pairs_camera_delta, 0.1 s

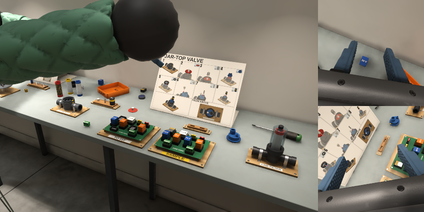R -3 -180 953, 75 53 40, 15 44 -88, 90. L -375 -282 1487, 19 32 93, 96 13 -24, 48. Base. Camera 577, 1 -90 -44

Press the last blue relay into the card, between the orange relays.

R: position x=+1 y=-1 z=+0 rotation rx=+0.0 ry=+0.0 rz=-0.1 | L: position x=+0 y=+47 z=+28 rotation rx=-0.1 ry=+4.9 rz=+2.5 | base forward=+0 left=+0 turn_left=+0.0
